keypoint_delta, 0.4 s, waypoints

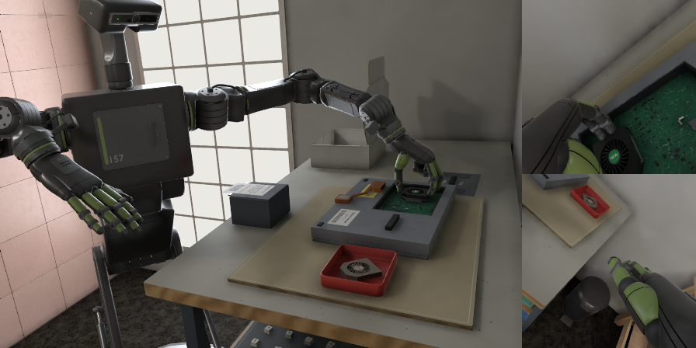R -322 286 706, -4 100 1, 94 4 -35, 29, tips 55 104 74, 27 143 97, 5 153 102, -17 145 98, -39 121 88. L 357 384 1045, 0 100 -3, -87 1 49, 57, tips 15 -10 124, 24 -81 125, 7 -81 125, -10 -42 56, -22 -42 51. Base. Camera 1290, -2 29 96, 100 8 0

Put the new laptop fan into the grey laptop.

R499500499501500501501500501t501500500i500500500m500500500r500500500l499502497 L500505501512500492487500506t502476497i499511499m499512498r500500500l501501501 B500500500
